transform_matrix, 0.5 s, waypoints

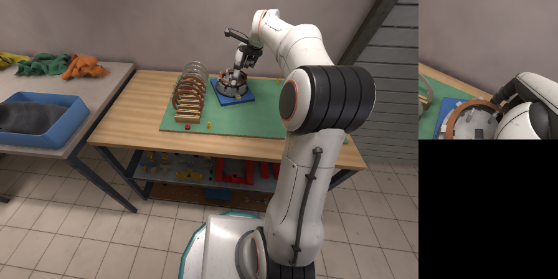R 781 109 870, -1 23 -97, 100 -8 -2, 92, tips 21 -9 177, 21 144 178, 9 64 89, -14 61 80, -31 60 72. Base. Head 5 52. Camera 17 164 1313, 62 6 -78, 9 -100 0
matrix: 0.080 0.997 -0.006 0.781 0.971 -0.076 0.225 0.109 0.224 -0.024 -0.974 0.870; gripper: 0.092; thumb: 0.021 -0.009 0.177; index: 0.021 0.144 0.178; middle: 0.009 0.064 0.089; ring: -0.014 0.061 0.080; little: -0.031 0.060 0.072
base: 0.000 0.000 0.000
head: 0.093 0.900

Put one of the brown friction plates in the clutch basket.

matrix: 0.080 0.997 -0.006 0.781 0.971 -0.077 0.225 0.109 0.224 -0.023 -0.974 0.862; gripper: 0.076; thumb: 0.022 0.006 0.180; index: 0.022 0.130 0.181; middle: 0.009 0.063 0.090; ring: -0.015 0.060 0.080
